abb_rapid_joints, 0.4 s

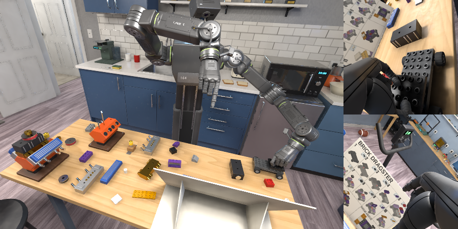R joints 126 15 -109 91 89 -71 76, 552 12 1274, 0 0 -100, 100 0 0, 61, tips 13 -11 103, 13 89 104, 5 36 63, -8 34 56, -18 33 50. L joints 16 55 -19 76 91 -69 -72, 467 403 898, -2 3 -100, -47 88 4, 16, tips 14 -19 91, 14 -58 91, 5 -37 52, -9 -35 47, -18 -35 43. Torso joints 840. Base. Camera 1070 -106 1508, -86 -1 -51, -4 100 4
T_ROB_R: MoveAbsJ [126.2,15.1,-108.7,91.2,88.7,-71.1,76.4], vmax, fine, tool0;
T_ROB_R: g_MoveTo 60.7;
T_ROB_R: Set_thumb [12.7,-10.6,103.2];
T_ROB_R: Set_index [13.1,89.0,103.9];
T_ROB_R: Set_middle [5.3,36.5,62.6];
T_ROB_R: Set_ring [-8.5,33.8,55.6];
T_ROB_R: Set_little [-18.1,32.8,50.3];
T_ROB_L: MoveAbsJ [16.3,55.2,-19.1,75.6,90.8,-69.1,-72.0], vmax, fine, tool0;
T_ROB_L: g_MoveTo 16.2;
T_ROB_L: Set_thumb [14.1,-19.0,90.7];
T_ROB_L: Set_index [14.2,-58.4,91.3];
T_ROB_L: Set_middle [5.4,-37.4,52.5];
T_ROB_L: Set_ring [-8.8,-35.2,47.0];
T_ROB_L: Set_little [-18.3,-34.9,42.9];
Set_torso [840.1];
Set_base [0.0,0.0,0.0];

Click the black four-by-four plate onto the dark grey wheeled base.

T_ROB_R: Set_thumb [12.5,-10.3,103.3];
T_ROB_R: Set_index [13.0,89.0,104.1];
T_ROB_R: Set_middle [5.1,36.6,63.1];
T_ROB_R: Set_little [-17.9,32.7,50.8];
T_ROB_L: MoveAbsJ [16.5,54.4,-18.9,73.7,91.7,-69.4,-73.8], vmax, fine, tool0;
T_ROB_L: g_MoveTo 1.0;
T_ROB_L: Set_thumb [14.1,-23.4,89.5];
T_ROB_L: Set_index [15.1,-52.8,89.6];
T_ROB_L: Set_middle [5.4,-37.4,52.4];
T_ROB_L: Set_ring [-9.0,-35.4,46.8];
T_ROB_L: Set_little [-18.0,-34.9,42.8];
Set_base [-0.1,-0.1,0.0];
